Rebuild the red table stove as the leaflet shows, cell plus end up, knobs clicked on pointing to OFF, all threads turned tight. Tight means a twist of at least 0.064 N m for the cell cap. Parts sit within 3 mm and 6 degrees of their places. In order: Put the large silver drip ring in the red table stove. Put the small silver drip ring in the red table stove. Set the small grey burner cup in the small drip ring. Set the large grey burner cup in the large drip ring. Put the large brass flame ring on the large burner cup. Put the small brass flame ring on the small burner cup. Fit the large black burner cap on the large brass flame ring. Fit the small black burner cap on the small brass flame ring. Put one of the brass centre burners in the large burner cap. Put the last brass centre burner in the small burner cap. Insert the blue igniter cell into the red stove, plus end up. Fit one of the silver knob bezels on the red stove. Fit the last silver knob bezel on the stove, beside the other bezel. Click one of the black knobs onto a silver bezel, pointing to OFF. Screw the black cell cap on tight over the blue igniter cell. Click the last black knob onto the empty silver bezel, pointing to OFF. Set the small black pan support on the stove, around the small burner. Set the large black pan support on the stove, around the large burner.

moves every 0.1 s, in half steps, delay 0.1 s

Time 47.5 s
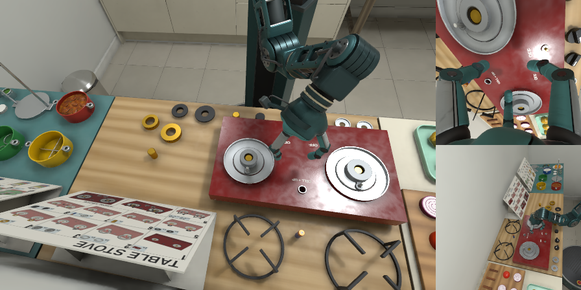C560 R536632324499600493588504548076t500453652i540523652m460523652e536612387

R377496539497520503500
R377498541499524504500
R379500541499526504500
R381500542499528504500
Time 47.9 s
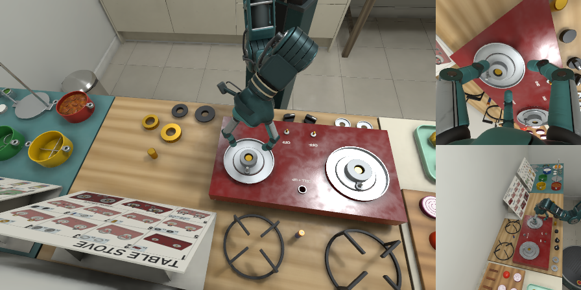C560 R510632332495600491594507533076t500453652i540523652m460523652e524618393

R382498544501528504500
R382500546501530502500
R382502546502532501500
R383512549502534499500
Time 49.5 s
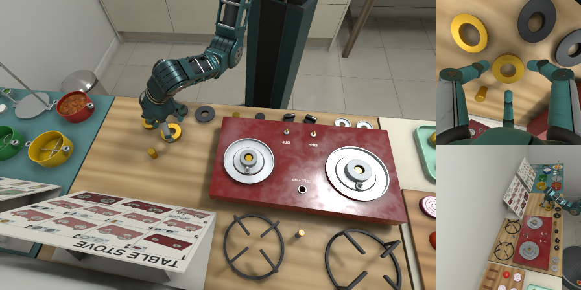C560 R449654357500600500597500474076t500453652i540523652m460523652e499621404

R498528499t500503500i498499500m502499500
R500532500t500508500i493496500m504498500
R500528500t500510500i496498500
R500516500t500505500i496498500m504497500
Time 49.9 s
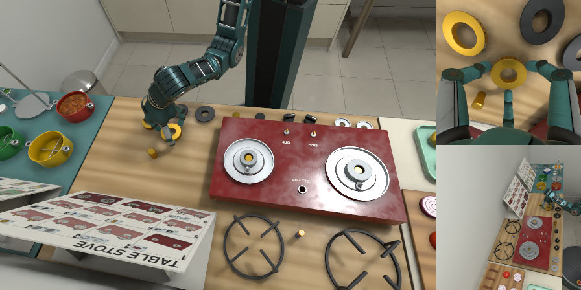C560 R449659357500600500597500474069t500458652i537521652m462522652e499622405

Rt500499500i499500500m504497500
Rt500501500m501500500
Rt500506499i493496499m506496499
Rt500512497i486492496m513493496
Rt500515496i482489494m518490494
hold
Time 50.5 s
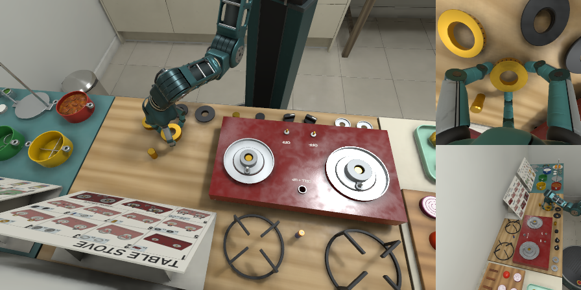C560 R449661357500600500597500474064t500461652i536521652m465520652e500622406

Ri483490495
R500496500
R502480501
R505460497500498500500
R522438489499492502500
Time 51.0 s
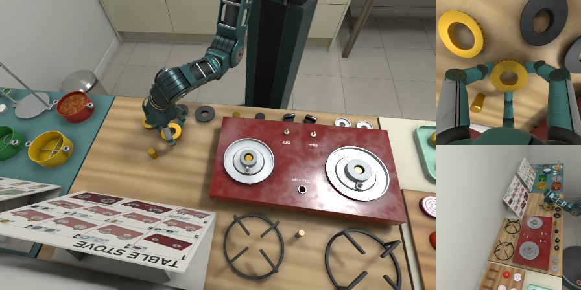C560 R449658357500600500597500475063t500461652i535520652m465520652e499622405

R542420483499486502500
R568418473497476503500
R587426464496468505500
R601442457496464505500
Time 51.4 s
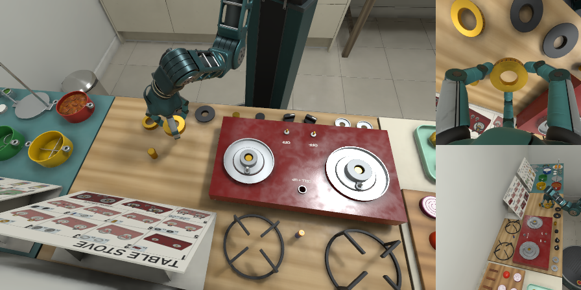C560 R460642352497600498599502488063t500461652i535520652m465520652e503621401

R608456455496462505500
R610474453499462504500
R613486452500464500500
R615494453501464498500
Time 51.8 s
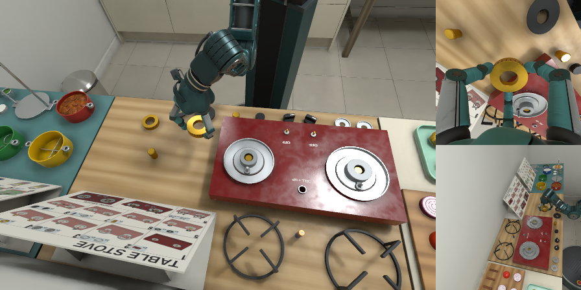C560 R483634342494600495598507516063t500461652i535520652m465520652e513620397

R616498455501466496500
R615500457501468496500
R615500459501468496500
R617502459503470497500
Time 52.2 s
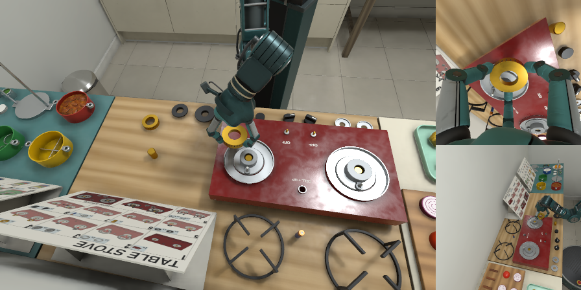C560 R505634334496600495593505537063t500461652i535520652m465520652e521619394

R617502459503472497500
R616500461503472497500
R618500462503474497500
R618500464502476499500
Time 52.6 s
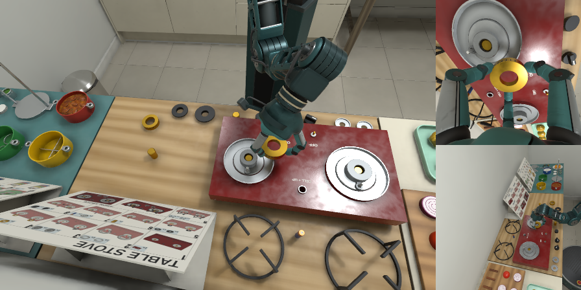C560 R531635325499600498582503557063t500461652i535520652m465520652e531614389

R618500464502476499500
R617498466502478499500
R617498466501478498500
R612498469499480498500i483491495m517491495
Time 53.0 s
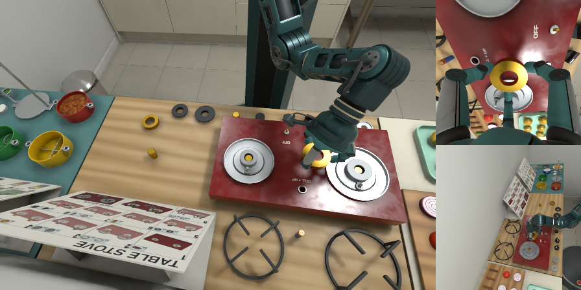C560 R557635317499600501571500571063t500461652i535520652m465520652e544606383

R601498474499484498500i483491495m517491495
R576502481498488499500i482492495m517491495
R547506488498492499500i482492495m517491495
R521504493i482492495m517491495
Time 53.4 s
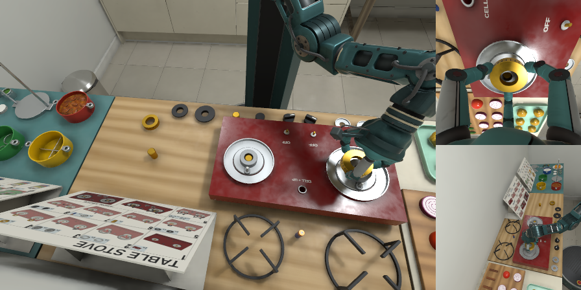C560 R578636312499600501561500579063t500461652i535520652m465520652e555596379

Ri482492495m517491495
Ri482492495m517491495
Ri482492495m517491495
Ri482492495m517491495
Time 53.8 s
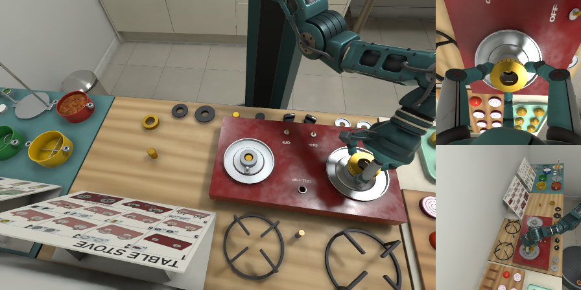C560 R581636311499600500560500580063t500461652i535520652m465520652e556594378

Ri482492495m517491495
Ri482492495m517491495
R498502499i482492495m517492495
R498504499i482492495m517492495
R498508499i482492495m517492495
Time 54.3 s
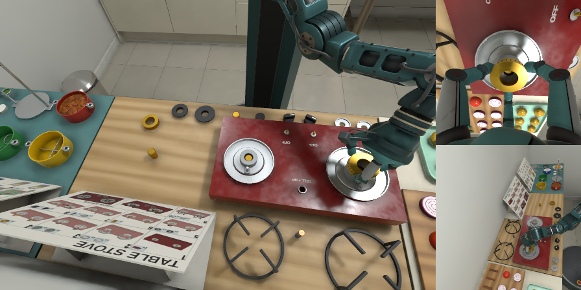C560 R581637310499600500560500580063t500461652i535520652m465520652e556594378

R500508500i482492495m517492495
R500510500i482492495m517492495
R500510500i482492495m517492495
R499508502i482492495m517492495
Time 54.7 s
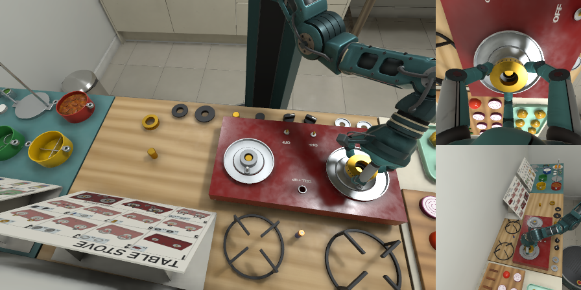C560 R581640310499600500560500580063t500461652i535520652m465520652e556595379

R499504502i482492495m517492495
Ri482492495m517492495
Ri482492495m517492495
Ri482492495m517492495
R500502500t500511498i485494497m514493497
R500500500t500504499i494498499m505497499
Rt500499500i501500500m499500500
R500498500t500499500
Rt500498500i501501500m499501500
Rt500498500i502501500m498501500
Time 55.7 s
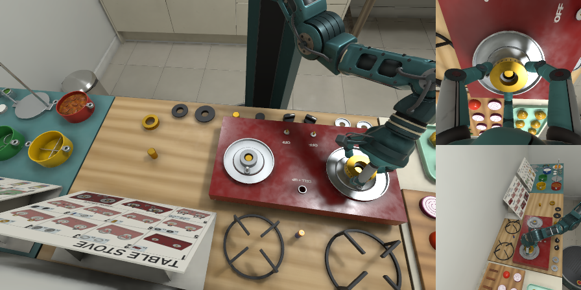C560 R581640310499600500560500580066t500459652i537521652m464521652e556595379

Rt500494500i504502500m496503500
Ri504503500
Ri503502500
R500498500
R500484500
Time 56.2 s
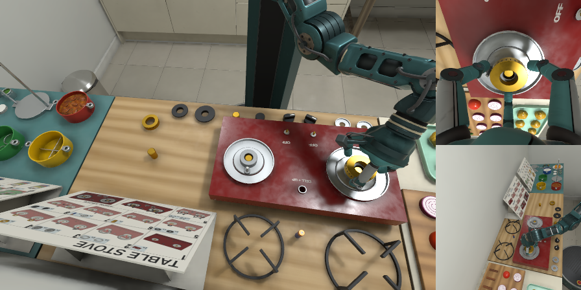C560 R581640310500600500560500580076t500454652i541523652m460523652e556595379

R496466501t500502500i498499500m502499500
R465462501500506500500t500505500i496498500m504498500
R427468503500514500500
R396482507500520500500t500501500i499500500m500500501
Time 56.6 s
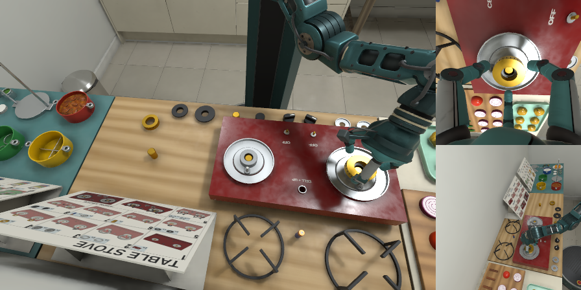C560 R578634310500600500561501579074t500455652i540523652m461523652e555595378

R377494510500522500500t500504499i495497499m505497499
R372500515500524500500t500501500i499499500m501499500
R371500518500526500500t500503500i496498500m505497499
R373500523499526502500t500499501i500500501m500500501
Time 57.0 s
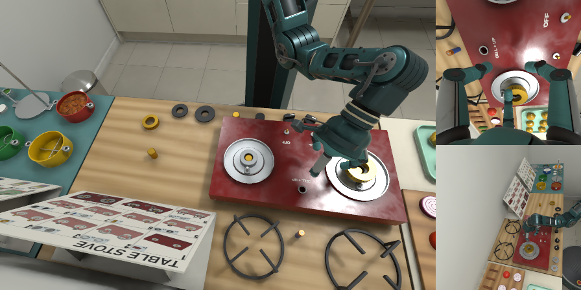C560 R553632312500600499573501568065t500459652i536521652m465520652e543603379

R374498528499526502500
R376498530499526502500t500499500
R375500532498528501500
R378500537497528503500
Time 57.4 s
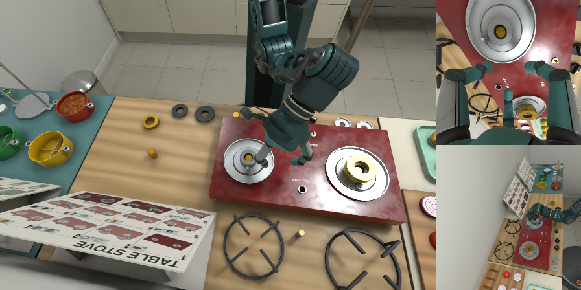C560 R526631318500600498585501552065t500459653i536521653m465520653e530610383

R379498541499528504500
R380498544499530504500
R382498546497532503500
R382498551499532502500
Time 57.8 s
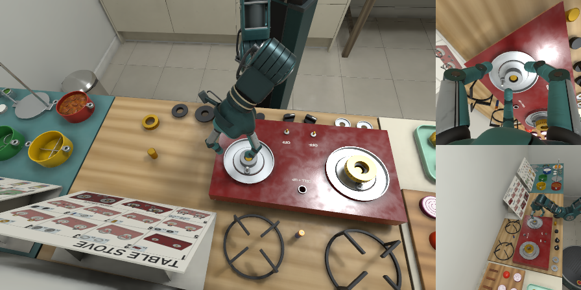C560 R499631327498600496595504532065t500459652i536521653m464521653e518614387

R383498555499532502500
R387500558499534504500
R388500561499534502500
R391500564501534502500
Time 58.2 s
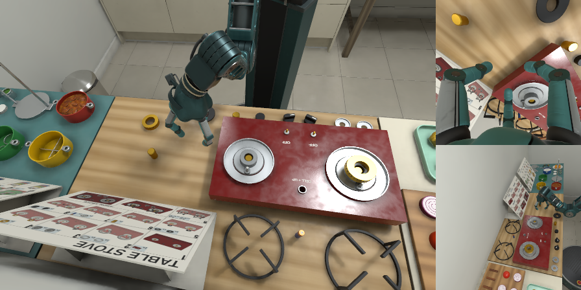C560 R474631338496600495600505508065t500459652i536521653m464521653e507616392

R393500566501536502500
R394510568502536499500
R397524571501536496500
R404542569503536497500
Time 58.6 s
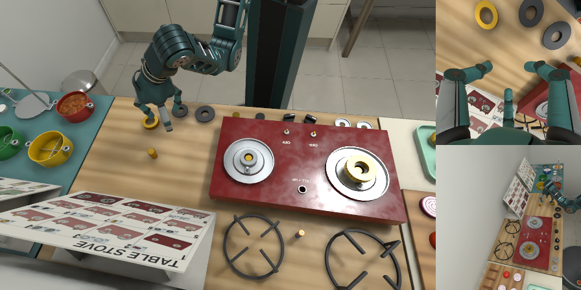C560 R451632353495600497598504482065t500459652i536521653m464521653e496616396

R416560566504534495500
R436572551504526495500
R457578536501518496500
R477564516500510500500
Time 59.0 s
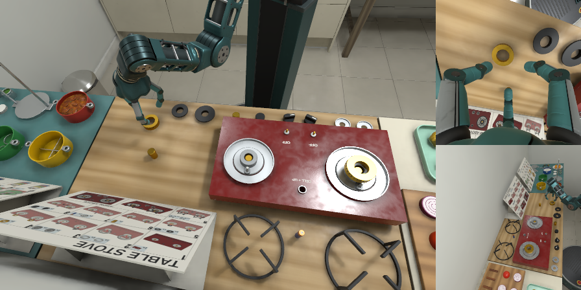C560 R432644367500600500591500459065t500459652i536521653m464521653e488617403

R492544506
R500522500
hold
hold
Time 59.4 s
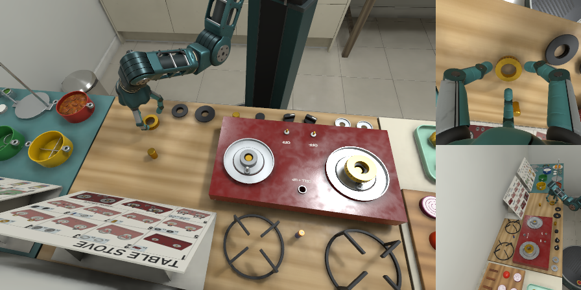C560 R429654369500600500589500455065t500459652i536521653m464521653e488618406

hold
R500514500
R500528500t500503500i497498500m503498500
R499530502t500508500i492496500m505497500
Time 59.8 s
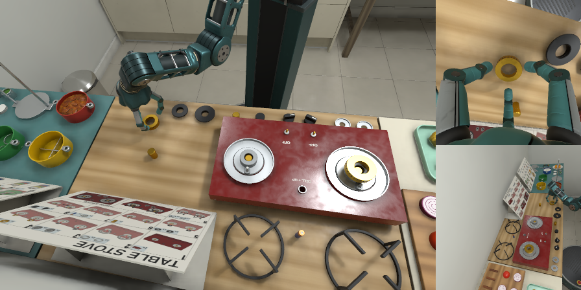C560 R429655369500600500589500455065t500459652i536521653m464521653e489619406

R499526502t500510500i495497500
R500516500t500505500i495497500m505497500
Rt500499500i499500500m505497500
Rt500504499i492496498m507496498
